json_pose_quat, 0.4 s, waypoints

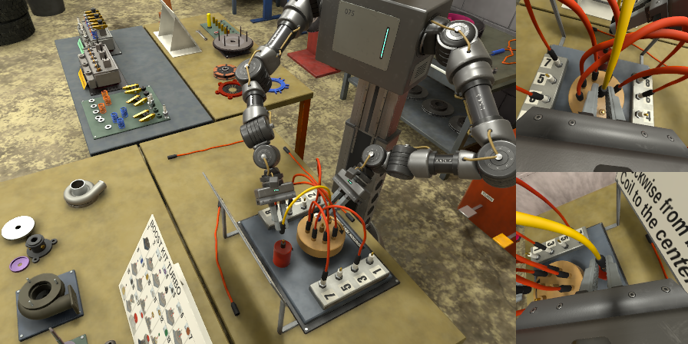R 645 139 998, 32 62 -72, 89 -46 0, 15. L 491 201 997, 67 -22 -71, -32 -95 -1, 15. Base. Camera 1221 587 1876, -53 -51 -68, -70 71 2
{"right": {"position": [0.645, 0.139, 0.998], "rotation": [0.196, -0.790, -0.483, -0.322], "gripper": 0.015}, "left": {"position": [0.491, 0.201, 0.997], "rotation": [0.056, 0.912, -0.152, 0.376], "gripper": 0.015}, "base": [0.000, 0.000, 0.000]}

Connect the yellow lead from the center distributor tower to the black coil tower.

{"right": {"position": [0.640, 0.145, 0.993], "rotation": [0.197, -0.794, -0.475, -0.323], "gripper": 0.000}, "left": {"position": [0.503, 0.198, 0.992], "rotation": [0.058, 0.912, -0.148, 0.378], "gripper": 0.000}}
